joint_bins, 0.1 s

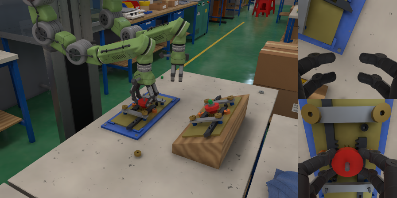R joints -31 6 45 56 128 137 -41, 487 46 57, 0 -1 -100, -94 -34 1, 36, tips 19 -26 146, 18 26 146, -18 26 146, -18 -26 146. L joints 9 -19 73 58 59 -146 0, 477 262 99, 0 0 -100, -65 76 0, 36, tips 19 26 131, 18 -26 130, -18 -26 130, -18 26 131. Torso joints 714. Base. Camera 1292 -614 598, -68 58 -45, 65 76 0

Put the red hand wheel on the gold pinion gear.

128 129 127 128 129 127 129 42 128 124 129 128 134 130 128 134 130 128 122 130 128 128 128 128 128 128 128 72 128 128 128 128 128 128 128 128 128 128 128 128 128 128 128 128
